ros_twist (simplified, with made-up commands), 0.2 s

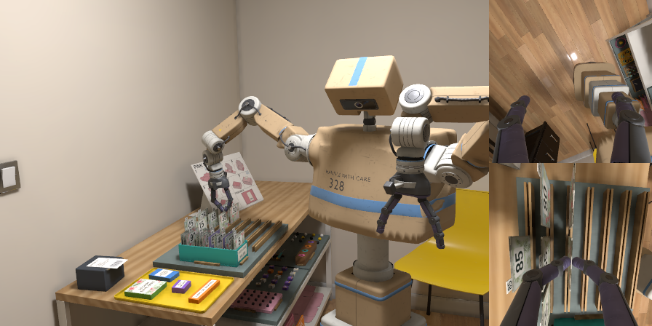R 86 -682 131, -19 -2 -98, -46 88 7, 0, tips 0 -7 146, 0 10 146. L 287 291 295, 0 0 -100, 0 -100 0, 126, tips 0 75 146, 0 -74 147. Base. Camera 1202 824 659, -63 -76 -18, -77 64 -5

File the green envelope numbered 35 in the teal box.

right_twist: {linear: {x: -0.001, y: -0.001, z: 0.002}, angular: {x: 0.00, y: 0.00, z: 0.00}}
right_gripper: {position: 0.001}
right_thumb: {thumb_x: 0.000, thumb_y: 0.006, thumb_z: 0.000}
right_index: {index_x: 0.000, index_y: -0.015, index_z: 0.001}
left_twist: {linear: {x: 0.000, y: 0.000, z: 0.000}, angular: {x: 0.00, y: 0.00, z: 0.00}}
left_gripper: {position: 0.126}
left_thumb: {thumb_x: 0.000, thumb_y: 0.000, thumb_z: 0.000}
left_index: {index_x: 0.000, index_y: 0.000, index_z: 0.000}
cmd_vel: {linear: {x: 0.000, y: 0.000}, angular: {z: 0.00}}
